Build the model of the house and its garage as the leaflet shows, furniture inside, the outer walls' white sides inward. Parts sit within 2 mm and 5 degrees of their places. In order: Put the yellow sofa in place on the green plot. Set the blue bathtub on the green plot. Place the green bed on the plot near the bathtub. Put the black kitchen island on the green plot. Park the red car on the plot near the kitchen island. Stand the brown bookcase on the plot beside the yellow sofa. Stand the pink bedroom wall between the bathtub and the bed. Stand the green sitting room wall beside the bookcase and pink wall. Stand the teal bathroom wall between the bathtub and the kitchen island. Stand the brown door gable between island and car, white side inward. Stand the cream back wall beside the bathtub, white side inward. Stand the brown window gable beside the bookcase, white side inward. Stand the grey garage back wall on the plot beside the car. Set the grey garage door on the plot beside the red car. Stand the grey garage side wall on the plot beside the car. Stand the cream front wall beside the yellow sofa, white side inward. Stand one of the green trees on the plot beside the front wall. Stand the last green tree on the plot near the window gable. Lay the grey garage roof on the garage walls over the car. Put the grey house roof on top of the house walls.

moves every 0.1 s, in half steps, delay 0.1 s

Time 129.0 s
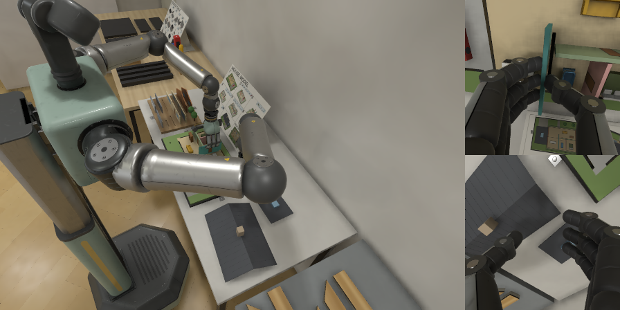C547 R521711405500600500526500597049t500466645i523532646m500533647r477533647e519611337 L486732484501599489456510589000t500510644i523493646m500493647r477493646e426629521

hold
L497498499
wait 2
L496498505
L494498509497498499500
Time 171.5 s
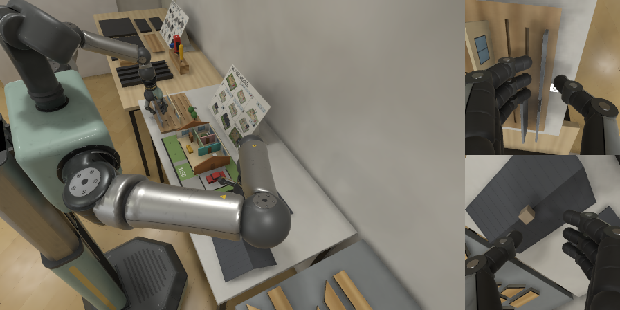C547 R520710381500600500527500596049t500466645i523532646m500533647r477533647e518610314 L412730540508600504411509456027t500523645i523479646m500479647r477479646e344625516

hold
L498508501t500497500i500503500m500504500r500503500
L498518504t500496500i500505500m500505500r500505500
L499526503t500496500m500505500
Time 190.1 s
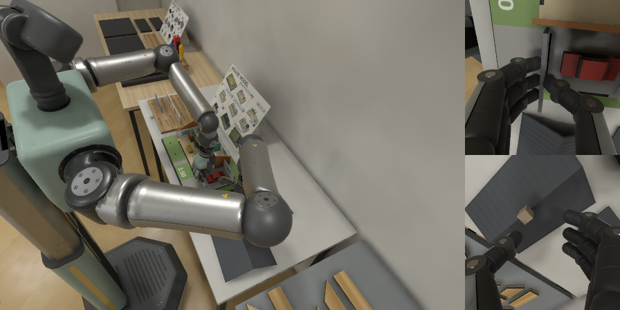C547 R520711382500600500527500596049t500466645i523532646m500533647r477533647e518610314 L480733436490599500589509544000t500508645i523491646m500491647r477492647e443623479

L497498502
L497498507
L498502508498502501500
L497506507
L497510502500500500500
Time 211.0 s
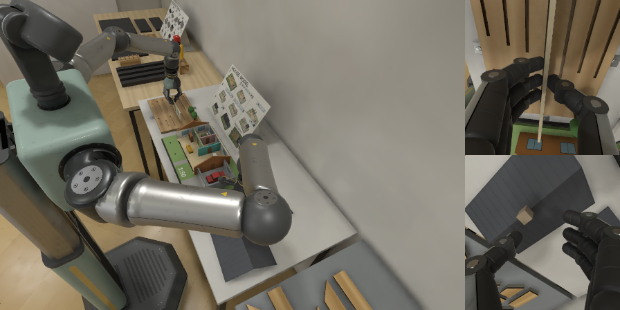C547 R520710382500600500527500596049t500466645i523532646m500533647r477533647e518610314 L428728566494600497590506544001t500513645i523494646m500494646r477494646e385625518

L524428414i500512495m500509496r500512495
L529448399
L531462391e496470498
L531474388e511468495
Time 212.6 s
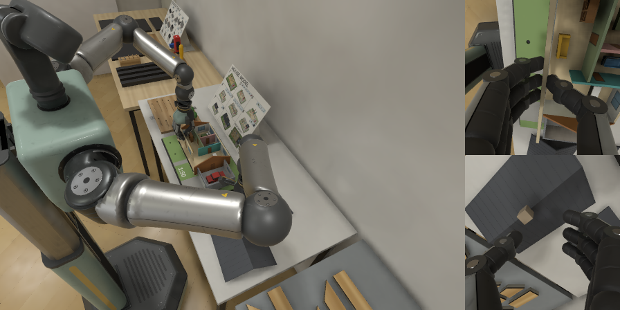C547 R520711382500600500527500596049t500466645i523532646m500533647r477533647e518610314 L455717480491600498590509544000t500512644i523495647m500494646r477494646e402614513

hold
L496500500
hold
hold
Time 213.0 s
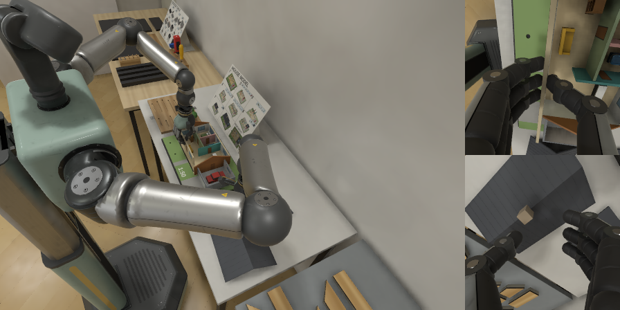C547 R520710382500600500527500596049t500466645i523532646m500533647r477533647e518610314 L455719478491600498589509544000t500512644i523495647m500494646r477494647e405615512

hold
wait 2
L499500503
hold
hold
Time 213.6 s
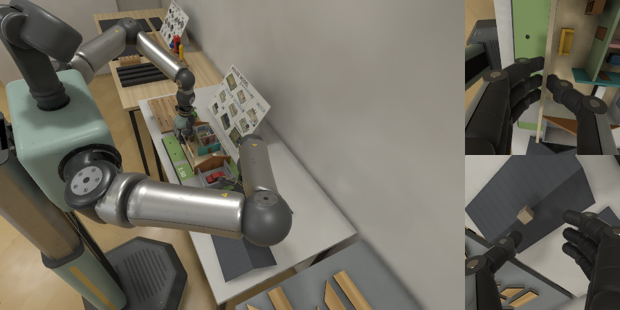C547 R520710382500600500527500596049t500466645i523532646m500533647r477533647e518610314 L455720478491600498589509544000t500512644i523495647m500494646r477494647e405615512

hold
L497498495499500503500
L497498492501500506500
L498506497
L499512498
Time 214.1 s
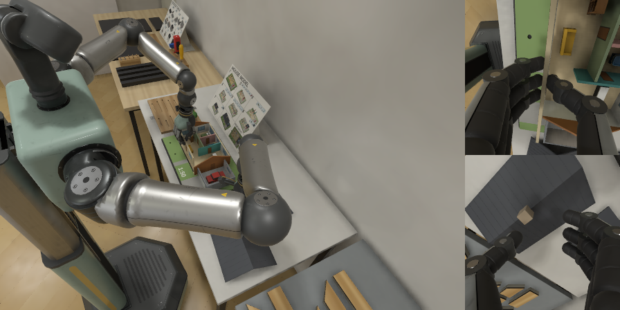C547 R520710382500600500527500596049t500466645i523532646m500533647r477533647e518610314 L455720478489599498589511544000t500512644i523495647m500494646r477494647e406615511

L500508496
L499500494
L498504497497500499500
L498510501
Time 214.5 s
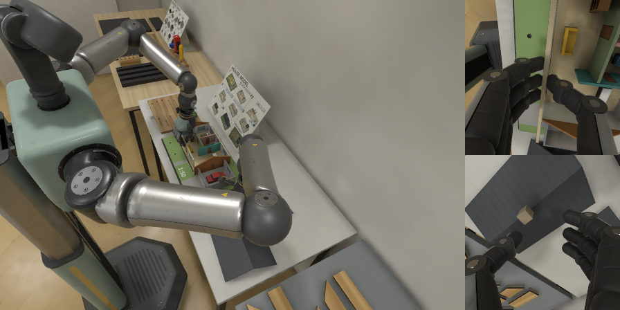C547 R520710382500600500527500596049t500466645i523532646m500533647r477533647e518610314 L455722477488599498589511544000t500512644i523495647m500494646r477495647e408616511

L497508502
L497504502
hold
Li500513493m500507497
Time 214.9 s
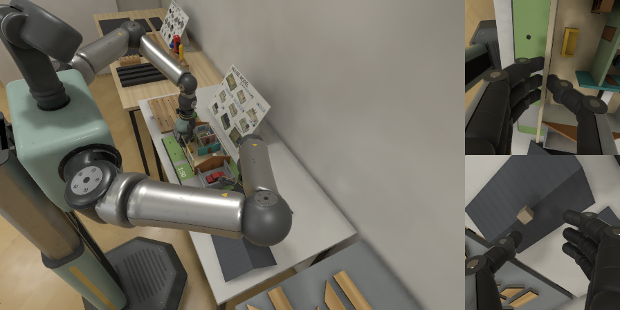C547 R520710382500600500527500596049t500466645i523532646m500533647r477533647e518610314 L455723478488599497589512544000t500512644i523495647m500494646r477495647e407617511

hold
hold
L499514498499498498500
L500530500
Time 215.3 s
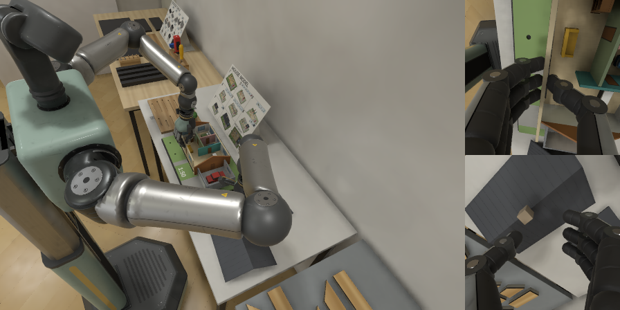C547 R520710382500600500527500596049t500466645i523532646m500533647r477533647e518610314 L455724478489599497589511544000t500512644i523495646m500494646r477494647e407617511

L498538501497498499500
L498540501496500498500
L497534499
L497520499499500498500
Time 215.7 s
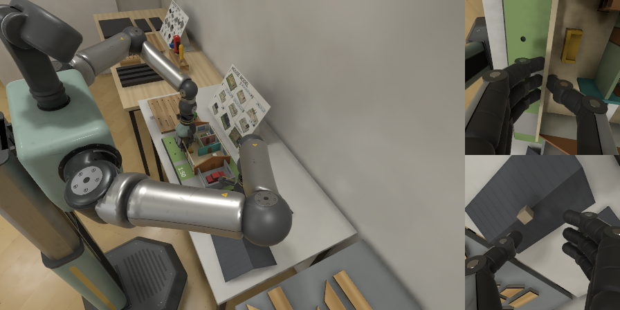C547 R520711382500600500527500596049t500466645i523532646m500533647r477533647e518610314 L455733478490599495589512545000t500512644i523495646m500494646r477494647e407623511

L496506500
hold
L497502502
L498502501501500502500
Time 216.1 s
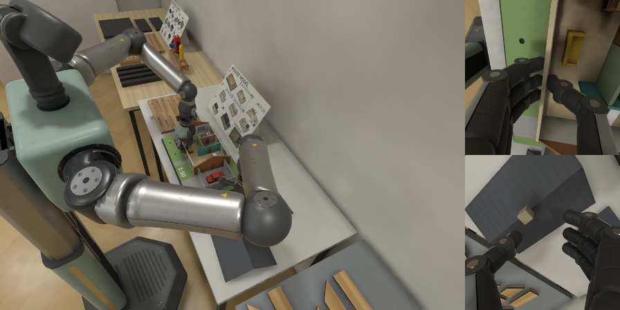C547 R520710382500600500527500596049t500466645i523532646m500533647r477533647e518610314 L455734478490599494589511545000t500512644i523495646m500494646r477494647e407624511

L499504498503500501500
L498504497503500501500
L498502497
L499500498
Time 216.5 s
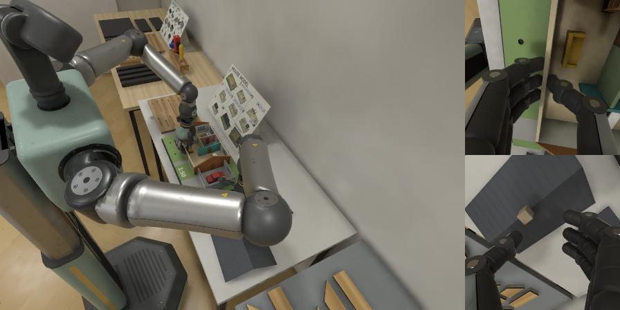C547 R520710382500600500527500596049t500466645i523532646m500533647r477533647e518610314 L455735478489599496588512545000t500512644i523495646m500494646r477494647e408625511

L499500498
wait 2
Lt500490496i500507497m500503499r500506497
L499498498t500499500i500501500m500501500r500501500
Lt500501500i500499500m500499500r500499500
hold
Lt500501499i500499499m500499499r500499499
L499498498m500499500r500499500
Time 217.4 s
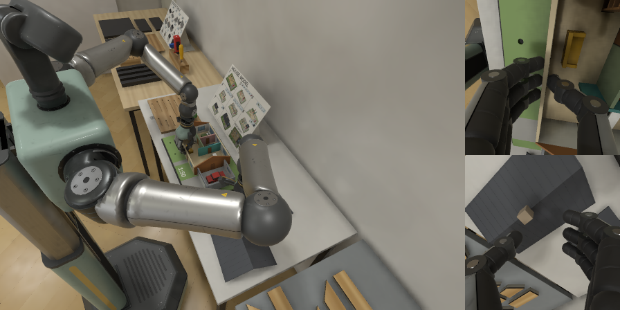C547 R520710382500600500527500596049t500466645i523532646m500533647r477533647e518610314 L455736478489599496588511545003t500514645i523493646m500493646r477493647e409625511

L497494499t500505500i500495500m500495500r500495500
L497488499t500510500i500489500m500490500r500489500
L498474501t500512500i500486500m500487500r500486499
L499460506t500512500i500485500m500486500r500486499
L500444526500494500500t500512500i500486500m500486500r500487500
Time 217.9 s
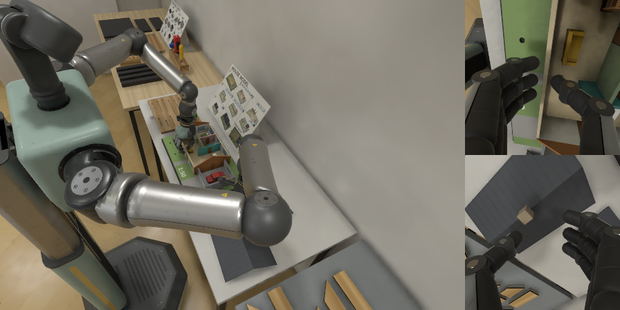C547 R520710382500600500527500596049t500466645i523532646m500533647r477533647e518610314 L456733478489599496588511545019t500521645i523485646m500485646r477484647e408624511

L501438551502488499500t500512500i500487500m500487500r500488500e473462510
L505446579502484499500t500512500i500488500m500488500r500488500e467464511
L504462601501480497500t500508500e465478512
L505476610501476497500t500504500r500495500
